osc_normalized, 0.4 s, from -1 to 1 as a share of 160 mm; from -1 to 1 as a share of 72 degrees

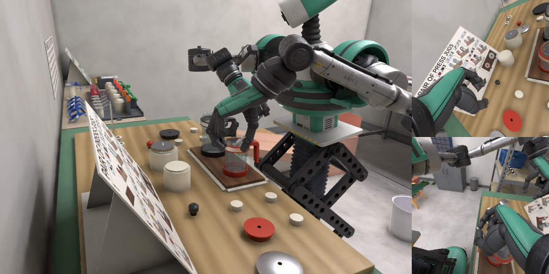R 302 126 207, -50 14 -85, 20 98 5, 0, tips 18 35 106, 20 51 108, 6 44 64, -10 41 58, -22 41 52. L 512 321 225, 0 0 -100, -76 65 0, 30, tips 15 -24 124, 24 -69 125, 6 -69 125, -10 -40 66, -21 -39 60. Base. Camera 799 831 466, -38 -85 -36, -92 40 1

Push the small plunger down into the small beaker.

[0.044, -0.003, 0.041, 0.007, 0.062, 0.000, 0.99, 0.000, 0.000, 0.000, -0.003, 0.004, 0.006, 0.000, 0.006, -0.004, 0.001, 0.006, -0.008, 0.000, 0.000, 0.000, 0.000, 0.000, 0.000, 0.000, 0.000, 0.000, 0.37, 0.000, 0.000, 0.000, 0.000, 0.000, 0.000, 0.000, 0.000, 0.000, 0.000, 0.000, 0.000, 0.000, 0.000, 0.000, 0.000, 0.000, 0.000]
